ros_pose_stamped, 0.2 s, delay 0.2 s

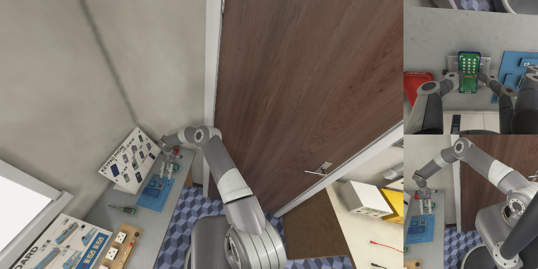R 620 363 52, -1 1 -100, -95 30 1, 27, tips 0 -26 176, 30 120 161, 0 24 178, -30 124 157. Base. Camera 21 153 1000, 70 -3 -71, -5 -100 0
pose: {position: {x: 0.6204, y: 0.3633, z: 0.0519}, orientation: {x: 0.591, y: -0.806, z: -0.007, w: 0.000}}
gripper: {position: 0.0268}
thumb: {thumb_x: 0.0000, thumb_y: -0.0261, thumb_z: 0.1757}
index: {index_x: 0.0303, index_y: 0.1201, index_z: 0.1612}
middle: {middle_x: 0.0000, middle_y: 0.0240, middle_z: 0.1777}
ring: {ring_x: -0.0303, ring_y: 0.1243, ring_z: 0.1571}
base: {forward: 0.0000, left: 0.0000, turn_left: 0.000}

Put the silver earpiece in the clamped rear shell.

pose: {position: {x: 0.6204, y: 0.3635, z: 0.0680}, orientation: {x: 0.591, y: -0.806, z: -0.007, w: 0.001}}
gripper: {position: 0.0271}
thumb: {thumb_x: 0.0000, thumb_y: -0.0260, thumb_z: 0.1757}
index: {index_x: 0.0303, index_y: 0.1244, index_z: 0.1573}
middle: {middle_x: 0.0000, middle_y: 0.0244, middle_z: 0.1779}
ring: {ring_x: -0.0303, ring_y: 0.1242, ring_z: 0.1573}
